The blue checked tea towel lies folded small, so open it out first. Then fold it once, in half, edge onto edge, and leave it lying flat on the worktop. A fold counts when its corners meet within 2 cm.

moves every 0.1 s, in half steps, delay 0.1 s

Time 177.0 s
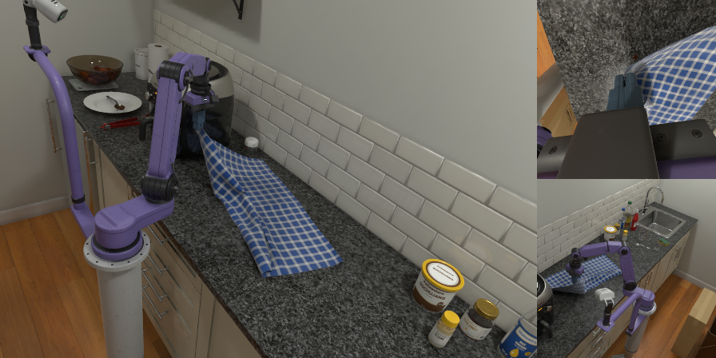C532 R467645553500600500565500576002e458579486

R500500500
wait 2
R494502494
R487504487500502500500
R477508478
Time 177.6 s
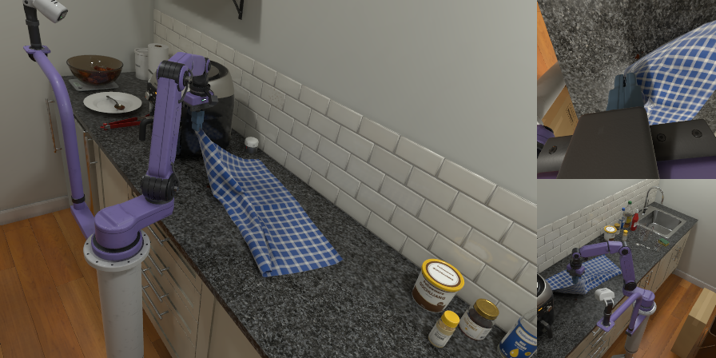C532 R466645552500600500565500576002e458578485

R468514468
R462516463
R462514463
R462514461
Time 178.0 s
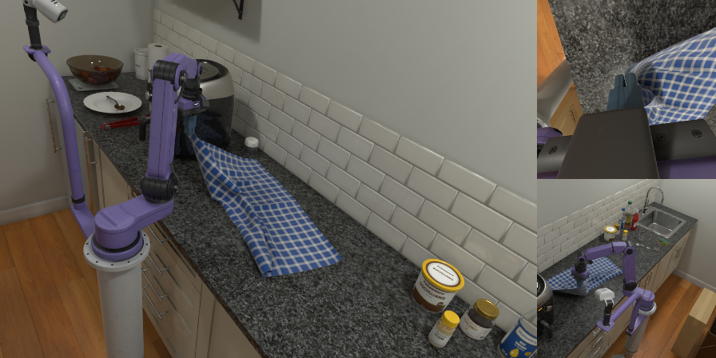C532 R460648545500600500566500575002e456577479

R462516461
R462516463
R466514468
R476510474
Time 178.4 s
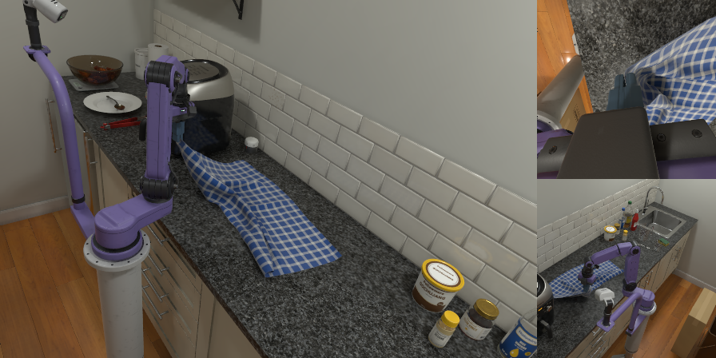C532 R452652537500600500566500575002e454576472

R485506483500502500500
R493502491
hold
R500500500
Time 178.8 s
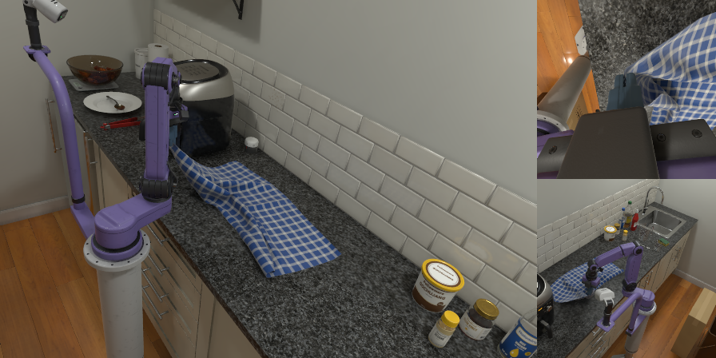C532 R448653533500600500566500575002e453575468

hold
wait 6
R496512498
R490526497
R486546495500498500500
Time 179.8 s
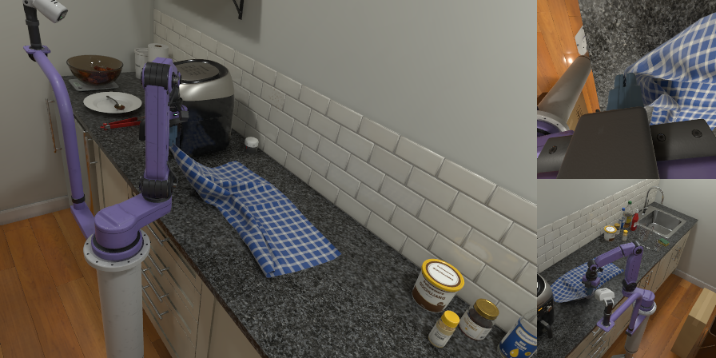C532 R448654533500600500566500575002e453575469

R484560493
R486566495500496500500
R492568501500492500500
R507560513502490498500
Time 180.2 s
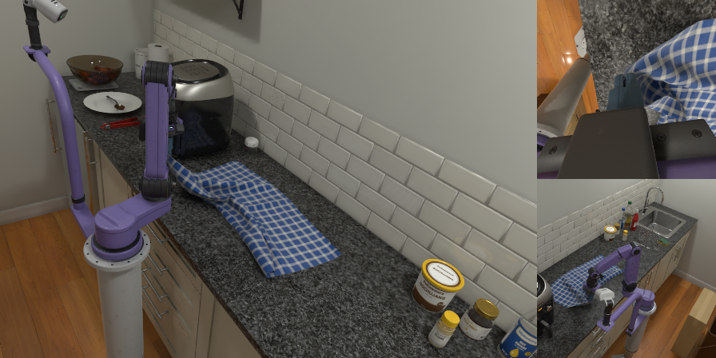C532 R444667531500600500565500576002e452576473

R523548524504490496500
R538538533506490496500
R550534539508490497500
R554534540508490495500
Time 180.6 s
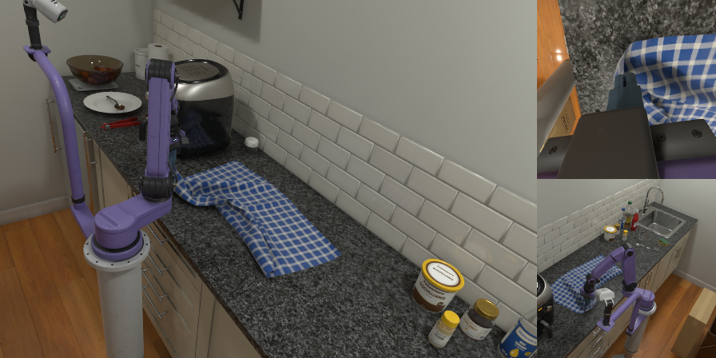C532 R449678536502600503559497581002e452577483

R554536538509490493500
R550538535508492495500
R546538533508492495500
R542540529508494495500
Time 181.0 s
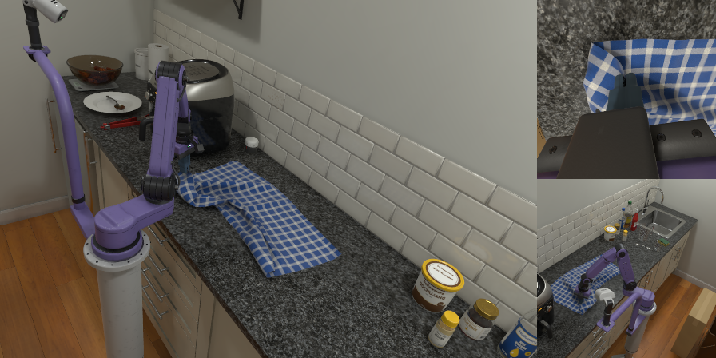C532 R460686545505599509553490584002e456581493

R536540526506494494500
R527536520504496496500
R517532511504498498500
R510526507
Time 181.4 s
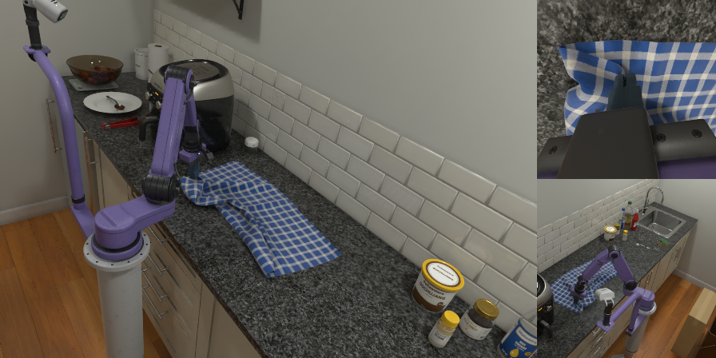C532 R468695551508599514548484586002e460586501

R504516502
R500508500
hold
hold
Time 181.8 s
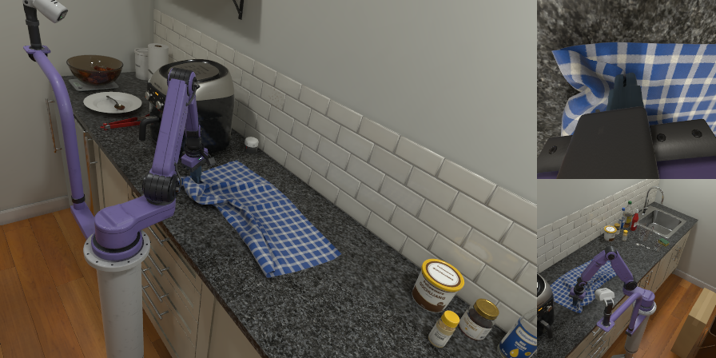C532 R469699551508599515548483586002e461588504

hold
hold
hold
R498498500
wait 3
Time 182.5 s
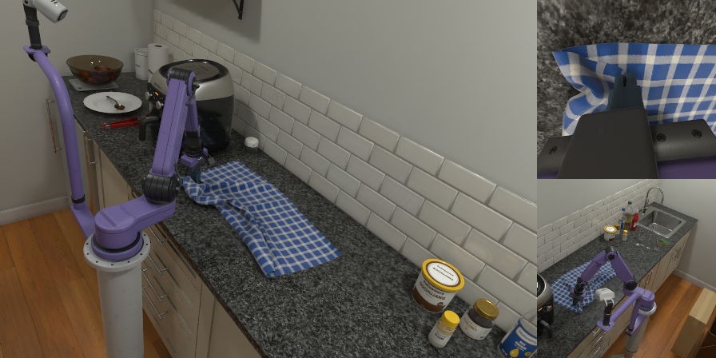C532 R469699551508599515548483586002e461588504

R500492504
R497482510
R493470520
R490462527
R492466536
